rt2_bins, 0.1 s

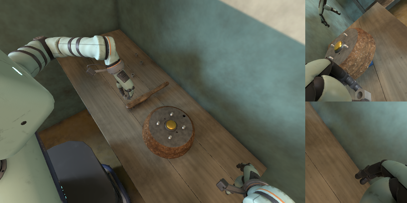R 518 -301 132, 0 0 -100, 99 17 0, 81, tips 13 -8 104, 18 86 105, 3 86 106. L 415 167 126, -1 1 -100, -33 95 1, 7, tips 13 -26 104, 13 -53 105, 6 -38 54. Base. Camera 233 -165 632, 41 40 -82, 78 -61 10

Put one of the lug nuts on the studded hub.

0 128 128 128 128 128 128 0 128 128 128 128 128 128 128 128 128 132 110 131 128 128 119 255 127 129 128 127 127 128 128 129 129 128 128 128
